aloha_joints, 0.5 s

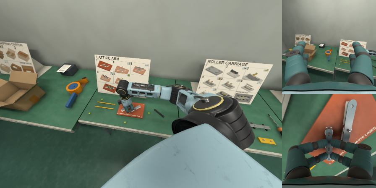R joints 36 38 -53 97 51 -92 -128, 455 -191 19, 0 0 -100, -99 13 0, 4, tips 19 -10 109, 19 10 109, -19 10 109, -19 -10 109. L joints 15 46 59 126 -78 87 -99, 377 376 540, 84 -55 -7, -55 -84 -1, 112, tips 19 66 131, 19 -66 131, -19 -66 131, -19 66 131. Torso joints 714. Base. Head -38 51. Camera 112 -46 628, 49 -39 -78, -62 -78 0
[0.258, 0.811, 1.030, 2.195, -1.353, 1.526, -1.726, 1.00, 0.019, 0.066, 0.131, 0.019, -0.066, 0.131, -0.019, -0.066, 0.131, -0.019, 0.066, 0.131, 0.635, 0.667, -0.926, 1.690, 0.884, -1.601, -2.243, 0.04, 0.019, -0.010, 0.109, 0.019, 0.010, 0.109, -0.019, 0.010, 0.109, -0.019, -0.010, 0.109, 0.714, 0.000, 0.000, 0.000, -0.670, 0.892]

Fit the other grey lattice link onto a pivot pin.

[0.258, 0.811, 1.030, 2.195, -1.353, 1.526, -1.725, 1.00, 0.019, 0.066, 0.131, 0.019, -0.066, 0.131, -0.019, -0.066, 0.131, -0.019, 0.066, 0.131, 0.637, 0.707, -0.876, 1.779, 0.920, -1.675, -2.127, 0.14, 0.019, -0.016, 0.109, 0.019, 0.017, 0.109, -0.019, 0.017, 0.109, -0.019, -0.017, 0.109, 0.714, 0.000, 0.000, 0.000, -0.669, 0.893]
